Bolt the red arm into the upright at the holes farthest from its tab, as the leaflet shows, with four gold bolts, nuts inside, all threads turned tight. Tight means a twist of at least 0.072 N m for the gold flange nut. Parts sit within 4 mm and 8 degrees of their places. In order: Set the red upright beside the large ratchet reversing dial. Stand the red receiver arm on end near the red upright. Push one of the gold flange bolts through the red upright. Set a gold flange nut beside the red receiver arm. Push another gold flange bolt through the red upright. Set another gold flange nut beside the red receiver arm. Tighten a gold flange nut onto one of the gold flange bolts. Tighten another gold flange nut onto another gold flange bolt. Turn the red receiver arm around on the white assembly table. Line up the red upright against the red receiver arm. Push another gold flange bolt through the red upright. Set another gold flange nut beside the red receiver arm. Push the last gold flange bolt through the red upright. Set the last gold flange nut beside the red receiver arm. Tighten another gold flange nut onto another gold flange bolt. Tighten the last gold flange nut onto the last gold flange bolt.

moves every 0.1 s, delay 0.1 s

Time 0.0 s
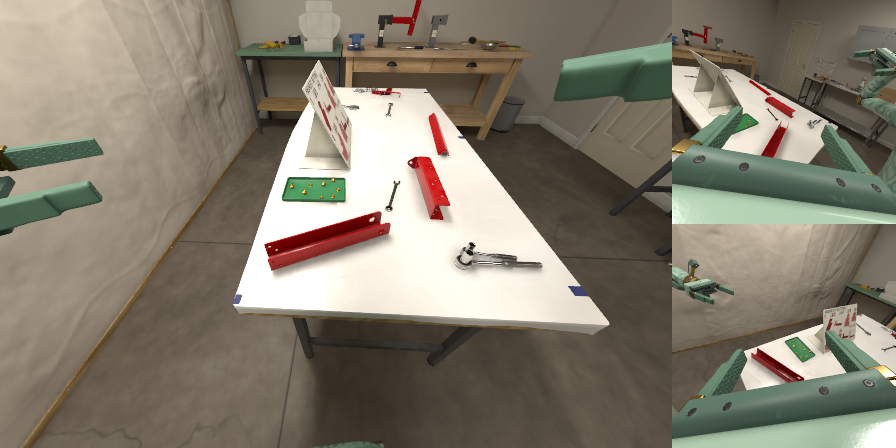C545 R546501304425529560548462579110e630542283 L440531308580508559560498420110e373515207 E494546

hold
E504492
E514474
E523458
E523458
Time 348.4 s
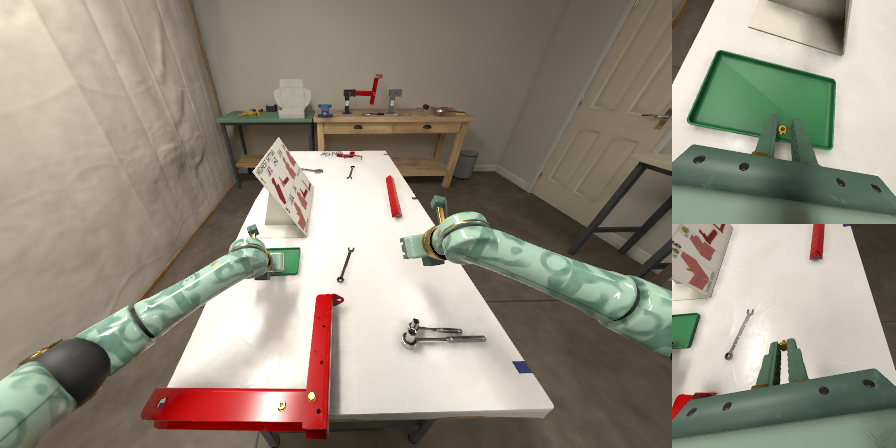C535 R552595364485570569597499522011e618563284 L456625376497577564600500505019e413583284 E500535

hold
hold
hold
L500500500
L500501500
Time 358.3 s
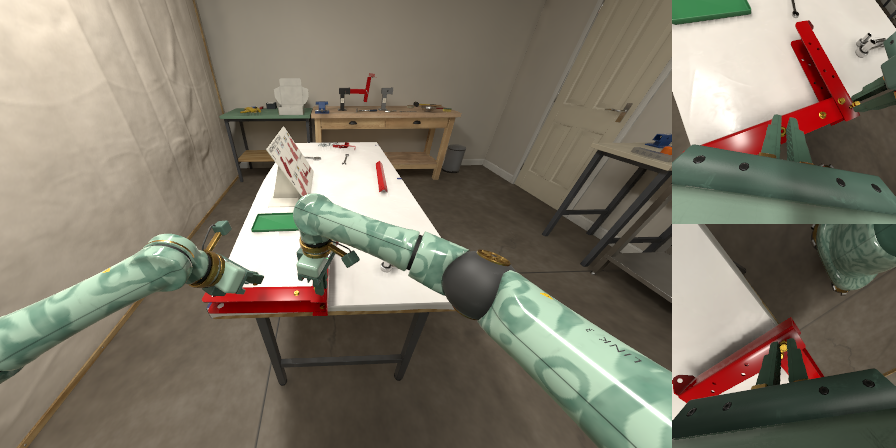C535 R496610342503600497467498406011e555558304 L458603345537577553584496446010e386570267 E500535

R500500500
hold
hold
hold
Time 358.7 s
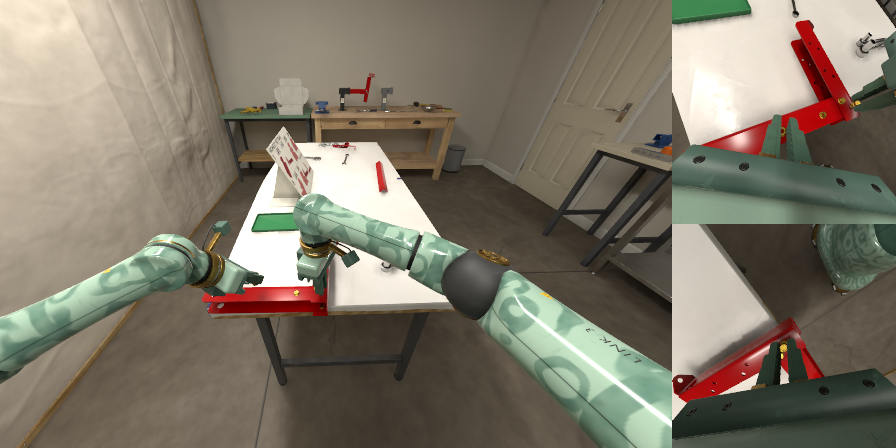C535 R496610342503600497467498406011e555558304 L458604345537577553584496446010e386570267 E500535

hold
hold
R500500499
R500501499
hold
hold
R501502499
R500502499
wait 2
R500502500
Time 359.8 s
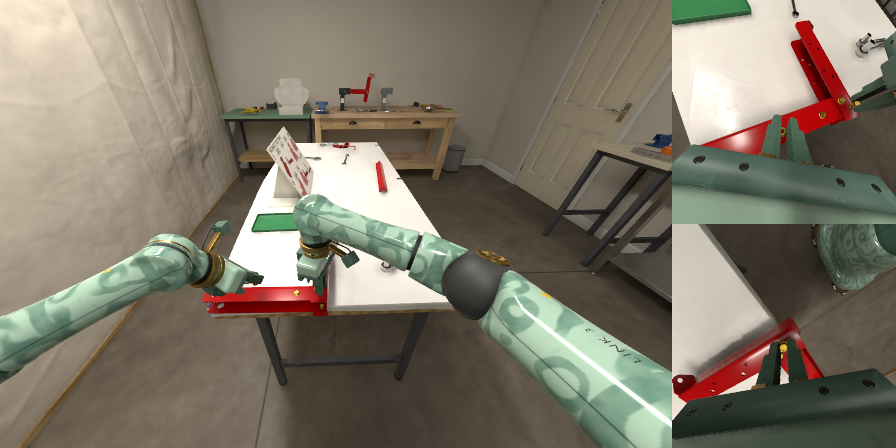C535 R496610342503600497466499406011e555558304 L458603345537577553584496446010e386570267 E500535

hold
R500502501
R501502501
hold
R502502500
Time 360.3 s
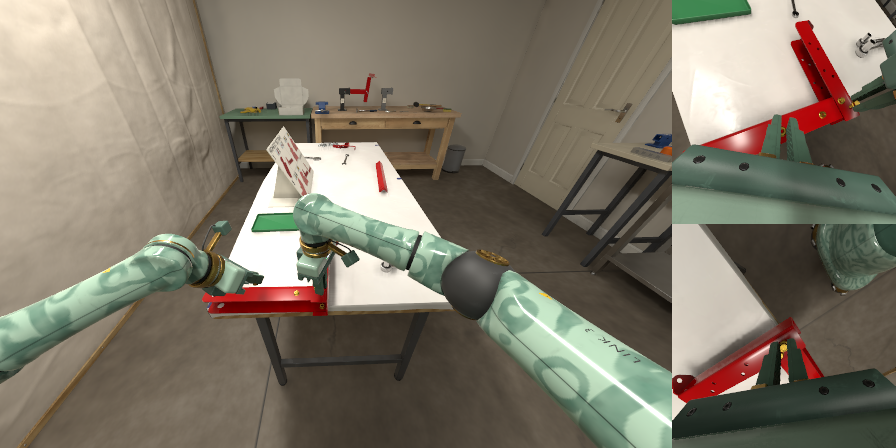C535 R496610342503600497467498406011e555558304 L458603345537577553584496446010e386570267 E500535

R502502499
R502502498
hold
R500502498
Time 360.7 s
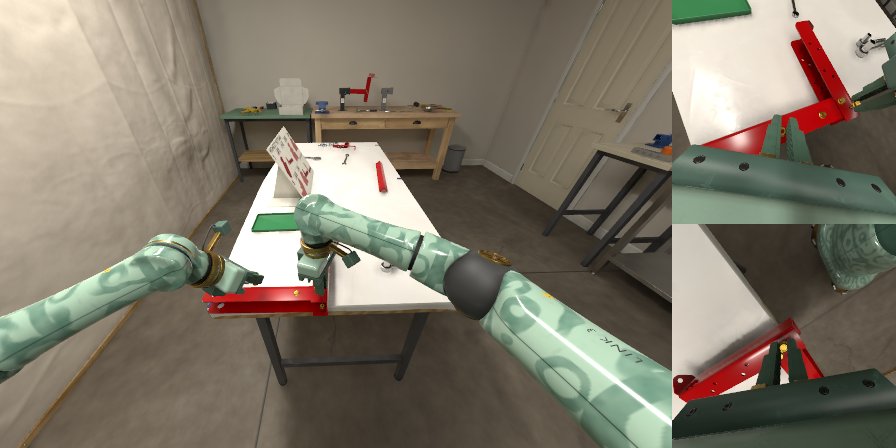C535 R496610342502600498467499406011e556558304 L458603345537577553584496446010e386570267 E500535

hold
R501501500
hold
R501501500
R501502500
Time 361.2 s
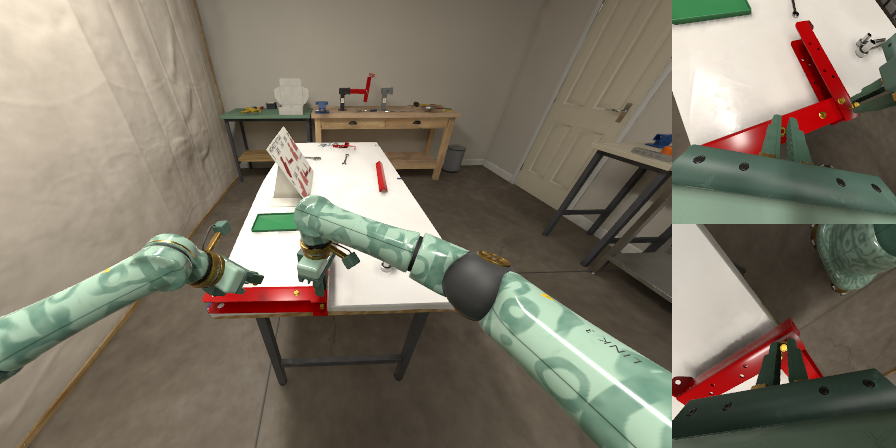C535 R496611341503600497467498406011e556558304 L458603345537577553584496446010e386570267 E500535

R501502500
R501503499
R500503499
R501502500500500500500
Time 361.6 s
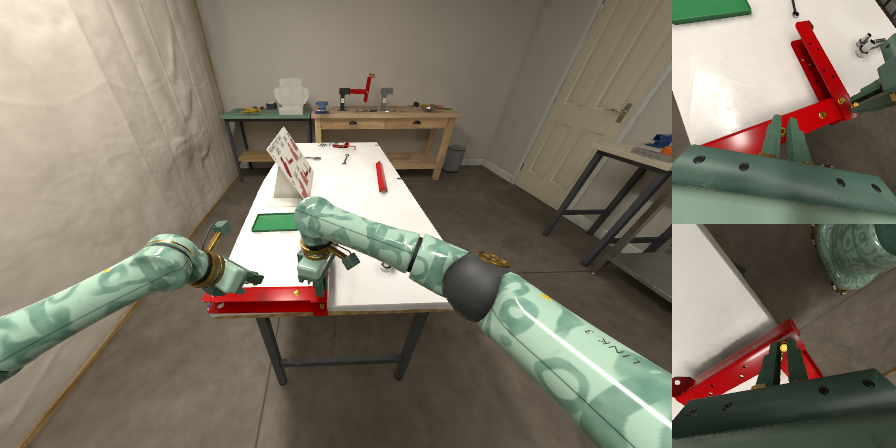C535 R496612341502600497467498406011e556559304 L458603345537577553584496446010e386570267 E500535

R500501500
hold
R500502500
R500502499
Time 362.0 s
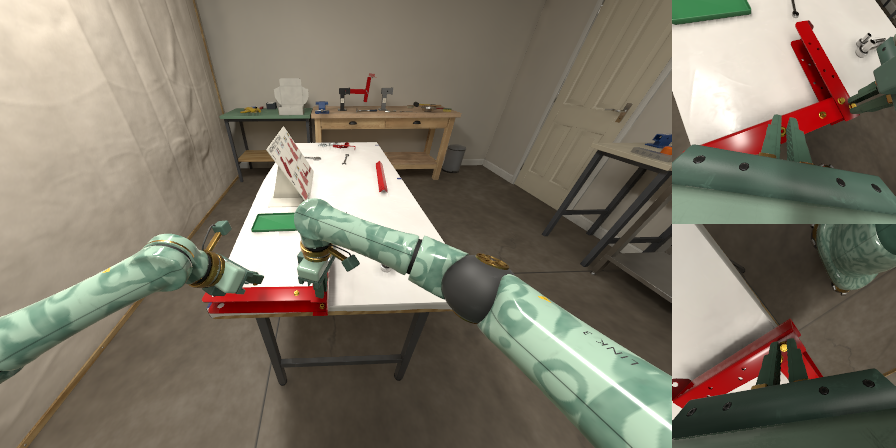C535 R496613341502600497467498406011e555559304 L458603345537577553584496446010e386570267 E500535

R500502499
R501502499
hold
R500503500
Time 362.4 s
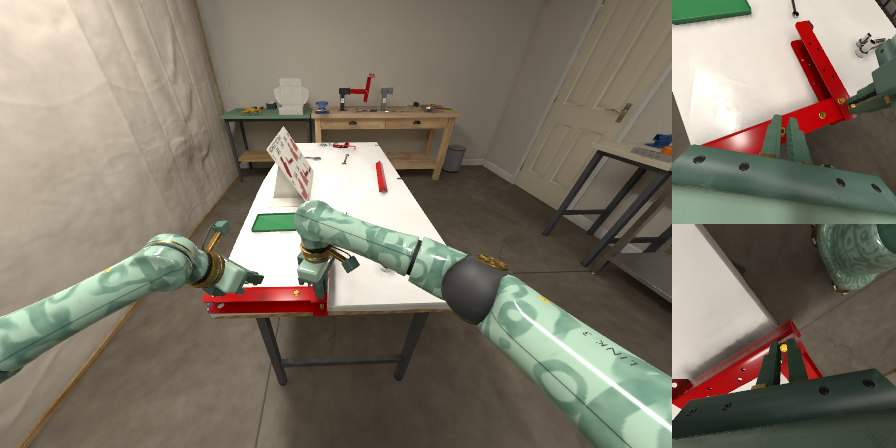C535 R496613341502600497467498406011e556560304 L458603345537577553584496446010e386570267 E500535

hold
hold
hold
R501502499
hold
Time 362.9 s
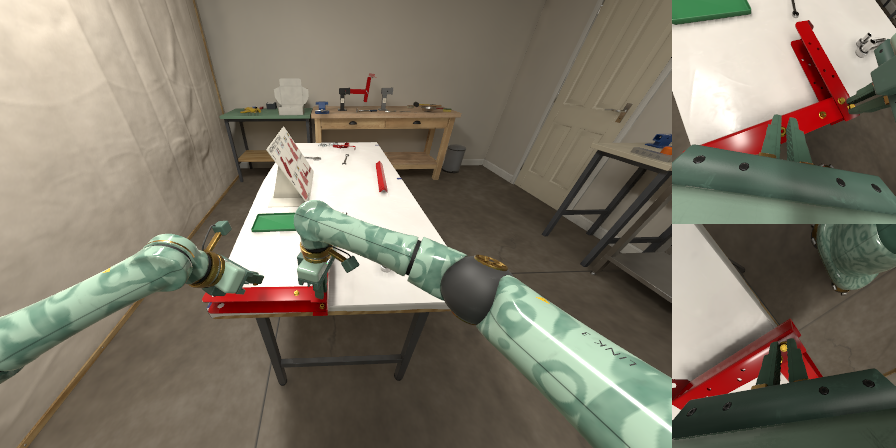C535 R496614342502600497467498406011e555560304 L458603345537577553584496446010e386570267 E500535

R500500500
hold
hold
hold
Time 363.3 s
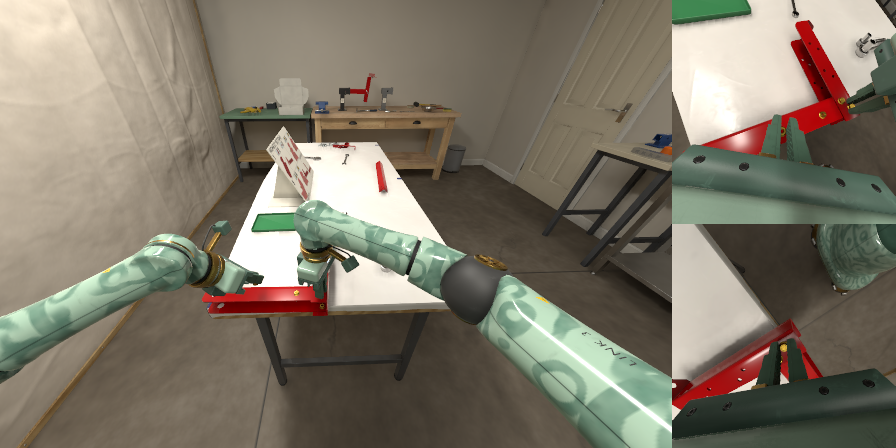C535 R496614341503600497467498406011e555560304 L458603345537577553584496446010e386570267 E500535

hold
R500500500500500500510
R500500500500500500507
hold
R500499499
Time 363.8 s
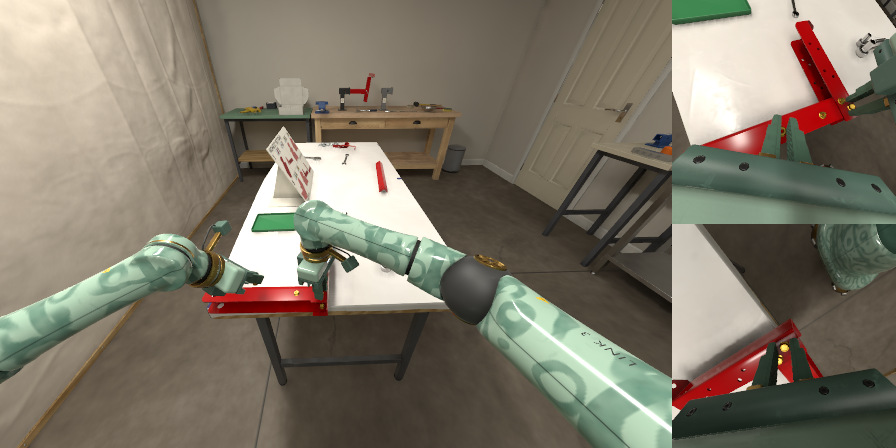C535 R496614342503600497466498406018e555560304 L458603345537577553584496446010e386570267 E500535

hold
hold
R501493500 L508501500
R502485500500503500500 L516502499
R507481502500511500500 L526505499
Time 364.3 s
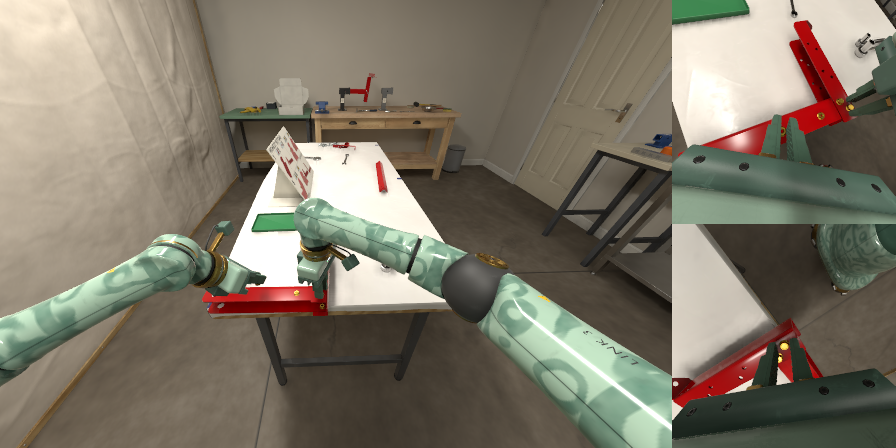C535 R496612342502600497466498406018e555559304 L460604345537577553584496446010e387571268 E500535

R513481505501520500500 L531508500
R519486509501529499500 L525512500
R523492510501535499500 L516515499499500500500
R519495508501530499500 L507513499
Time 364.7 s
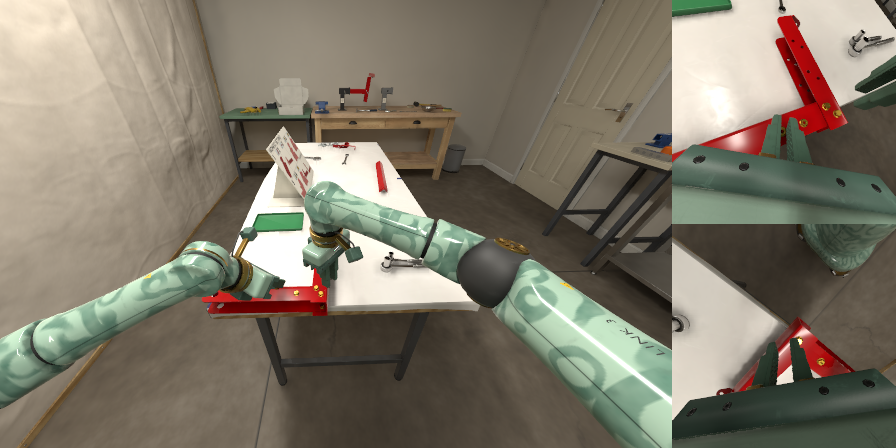C535 R502605345503600497435500424018e560554306 L471608345537577552584496446010e393576273 E500535

R513497505500520499500 L502508499
R506498502500510500500 L500504499
hold
hold
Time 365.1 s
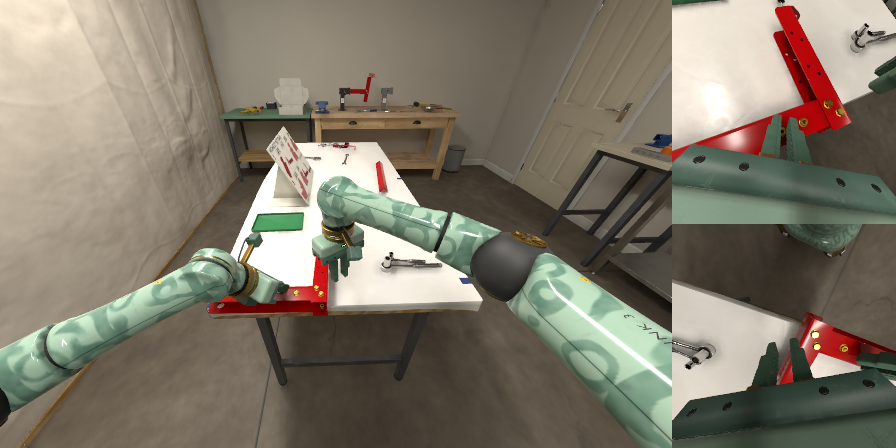C535 R507604347503600497418501443018e565551306 L472612345537577552584496447010e395578273 E500535

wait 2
L500501500
L500503500
L500503499
L500502499
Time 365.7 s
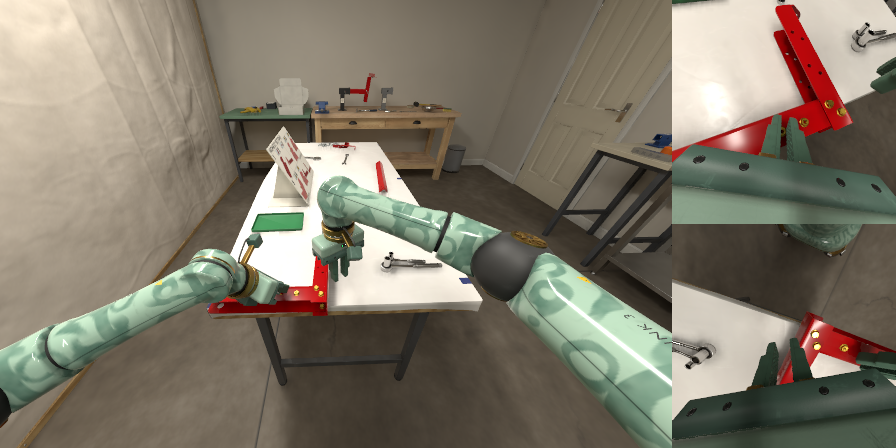C535 R507604347503600497418501443018e565551306 L472613345537577552584496447010e395578273 E500535

L500503499
L500503499
L500503500
L500499500
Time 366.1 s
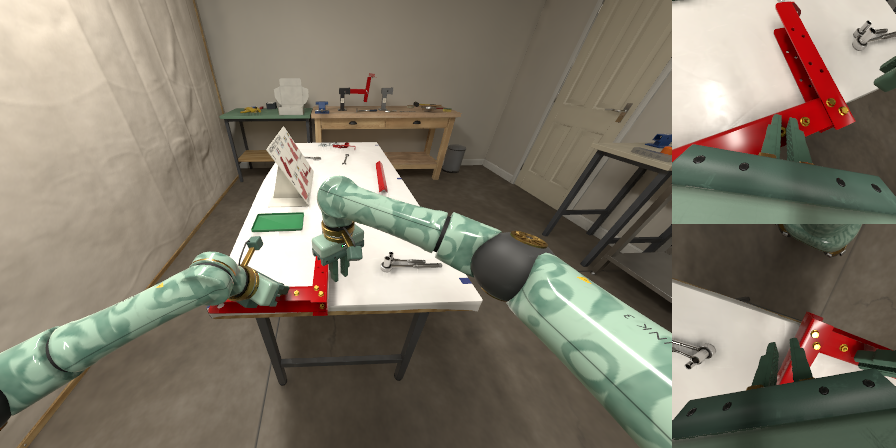C535 R507604347503600497418501443018e565551307 L472614345537577552584496447010e395579272 E500535

hold
hold
hold
hold
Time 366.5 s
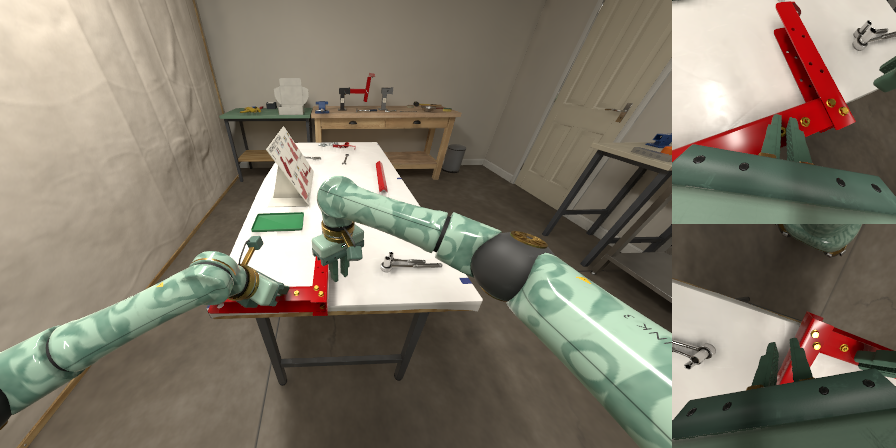C535 R507604347503600497418501443018e565551306 L472613345537577552584496447010e395578273 E500535

hold
L500500499500500500512
hold
hold
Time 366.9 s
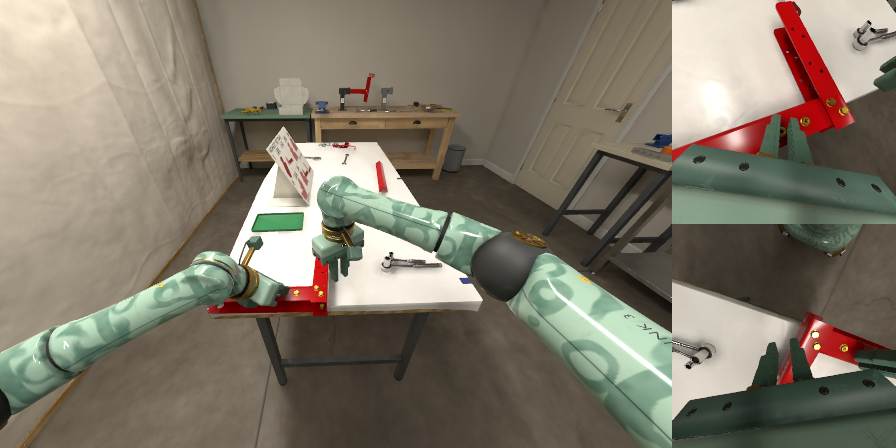C535 R507604347503600497418501443018e565551306 L472614345537577552584496447021e395579273 E500535

hold
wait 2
L500493500501500500500
L500486500502500499500
L501483499506499496500
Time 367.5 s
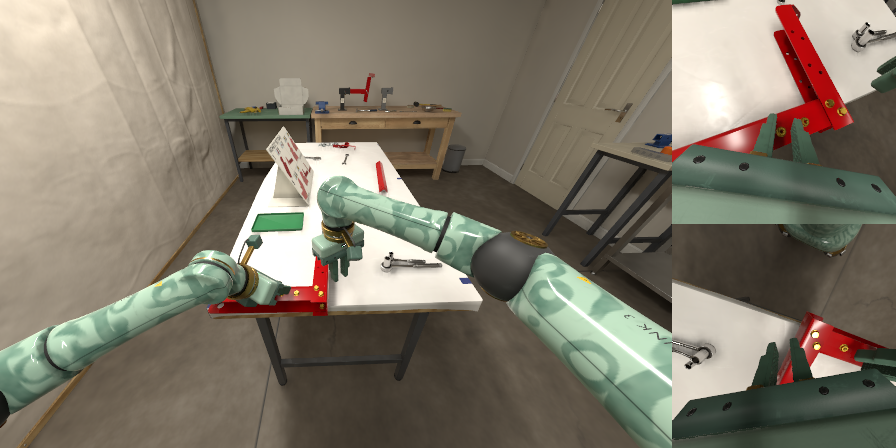C535 R507604347503600497418501443018e565551306 L472612345537577553584496447022e395578273 E500535

L501485499511499493507
L500492500517498490500
L500498501522497487500
L499501500525497485500
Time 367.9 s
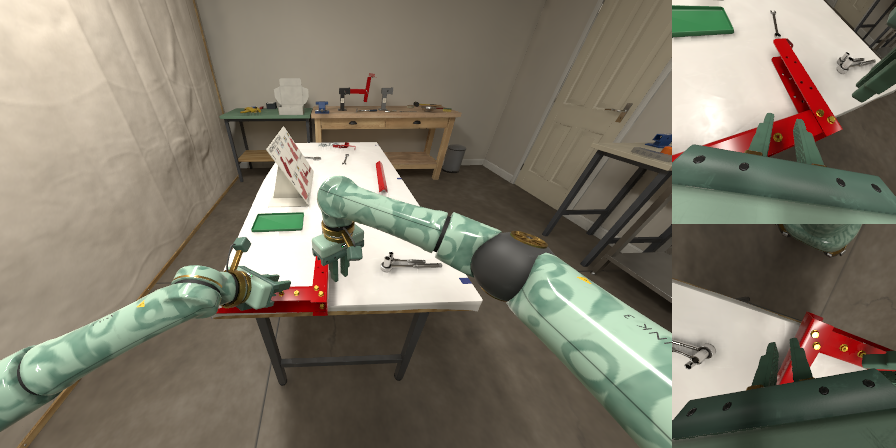C535 R507604347503600497418501443018e565551306 L472607345543560567585496448029e392580267 E500535

L499502498526498485500
L500502497525498485500
L500503497524498486500
L499506496519498489500
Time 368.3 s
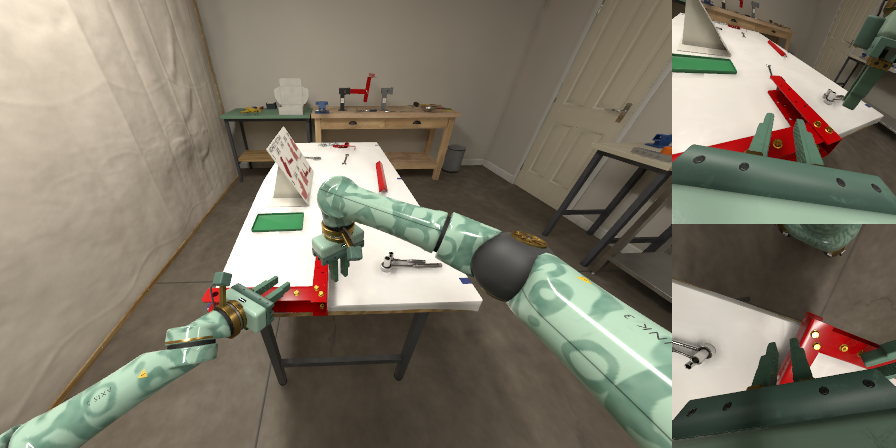C535 R507604347503600497418501443018e565551306 L472607345550520584586496450029e394594249 E500535

L498509496513498493500
L499509498507498496500
L500508499
hold
